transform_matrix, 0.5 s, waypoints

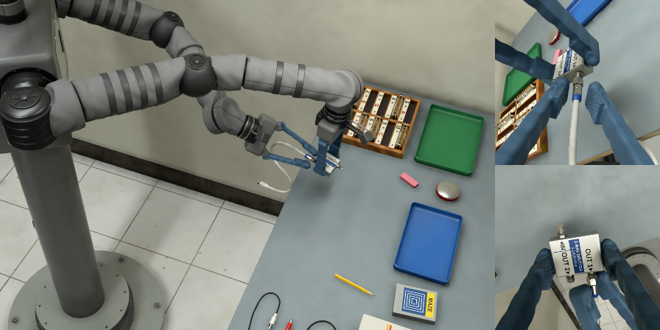R 718 -220 926, -3 3 -100, -72 -70 0, 54. L 677 -193 917, 84 -32 -44, -53 -36 -77, 21. Camera 243 -1366 2241, 15 66 -74, 98 -21 2
right matrix: 0.697 -0.716 -0.029 0.718 -0.716 -0.698 0.028 -0.220 -0.040 0.001 -0.999 0.926; gripper: 0.054
left matrix: -0.088 -0.533 0.842 0.677 -0.877 -0.360 -0.320 -0.193 0.473 -0.766 -0.435 0.917; gripper: 0.021

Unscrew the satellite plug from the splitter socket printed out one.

right matrix: 0.697 -0.716 -0.029 0.718 -0.716 -0.698 0.029 -0.220 -0.041 0.001 -0.999 0.926; gripper: 0.044
left matrix: -0.278 -0.096 0.956 0.682 -0.958 0.104 -0.268 -0.197 -0.074 -0.990 -0.121 0.919; gripper: 0.007
